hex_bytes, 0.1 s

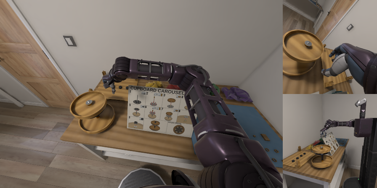R -169 344 371, -12 99 4, -75 -12 65, 30, tips 13 10 105, 13 69 106, 5 37 62, -8 33 55, -18 33 50. Base. Head -16 46. Camera 630, 0 72 70, 100 0 0

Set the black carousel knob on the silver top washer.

7297427A67D7814880AD57FF80F8018007F47FF800800800800800800800800800800800800800800
